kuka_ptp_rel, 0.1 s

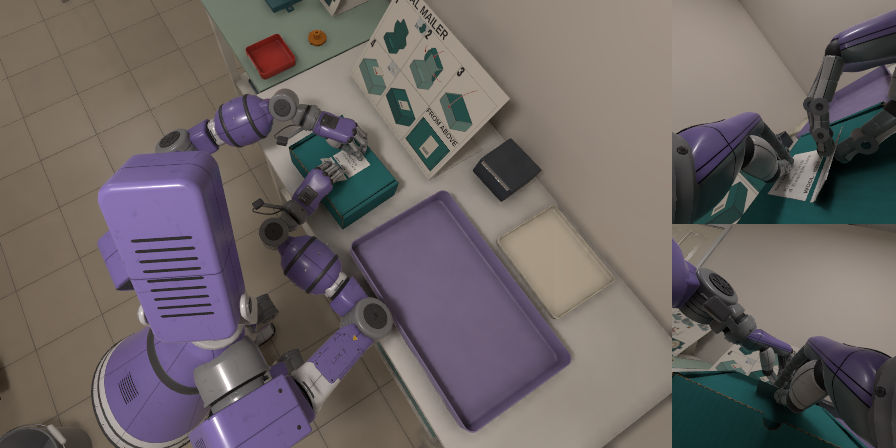R joints 93 -5 -92 107 -30 -92 92, 474 233 108, 73 36 -58, 61 4 79, 0, tips 15 39 123, 22 53 124, 4 53 125, -12 57 120. L joints 57 60 -13 102 109 -48 -45, 562 239 97, 37 -44 -82, -51 64 -58, 0, tips 14 -48 122, 22 -53 126, 4 -50 125, -12 -51 122. Torso joints 316. Base. Camera 251 -163 1004, 17 28 -95, 86 -52 0

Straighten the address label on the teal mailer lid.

R: GRIP(9.7)
R: SET_thumb({thumb_x 0.7, thumb_y -5.1, thumb_z 0.0})
R: SET_index({index_x 0.2, index_y 4.4, index_z -0.1})
R: SET_middle({middle_x 0.0, middle_y 5.5, middle_z -0.1})
R: SET_ring({ring_x 0.0, ring_y 4.7, ring_z 0.0})
L: PTP_REL {A1 -0.17, A2 0.11, A3 0.09, A4 0.22, A5 0.00, A6 0.11, A7 0.10}
L: SET_thumb({thumb_x 0.1, thumb_y 2.7, thumb_z 1.9})
